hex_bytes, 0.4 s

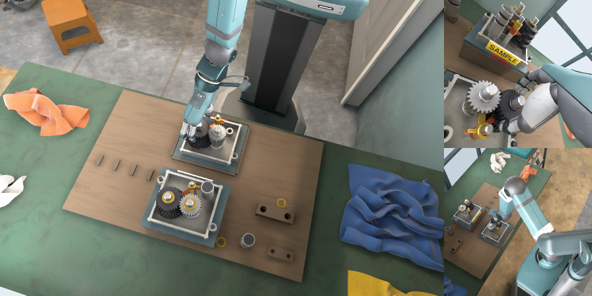R -44 733 386, 0 100 0, -60 0 -80, 62, tips 15 7 124, 24 85 126, 6 85 125. Base. Camera 858, 3 92 40, 100 -3 0

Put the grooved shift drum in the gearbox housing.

81D8097308007FB7E7594800800800800800800800800800800800800
